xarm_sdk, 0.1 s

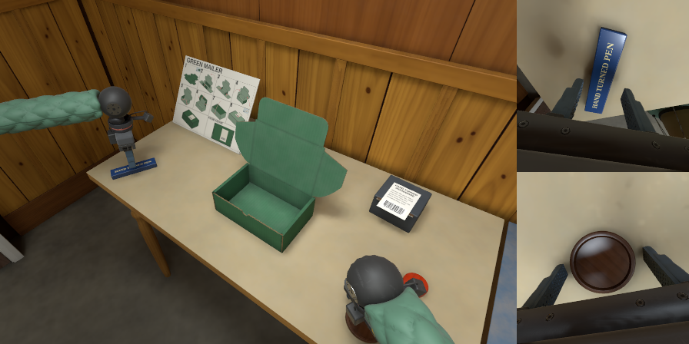R 691 -376 16, 17 -11 -98, -52 -85 0, 110. L 702 460 56, -9 5 -100, -48 -88 0, 56. Base. Camera 361 -347 697, 57 45 -69, 60 -80 -2
right.set_servo_cartesian([691.2, -375.5, 15.8, 179.9, -11.8, -31.4])
right.set_gripper_position(850)
left.set_servo_cartesian([701.6, 459.7, 55.7, 180.0, 5.6, -28.6])
left.set_gripper_position(431)
base.move(0.0, 0.0, 0.0)

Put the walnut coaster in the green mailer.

right.set_servo_cartesian([691.3, -375.5, 15.9, 180.1, -12.2, -31.5])
right.set_gripper_position(649)
left.set_servo_cartesian([701.8, 459.8, 55.4, 179.9, 5.6, -28.6])
base.move(-0.1, 0.0, 0.0)
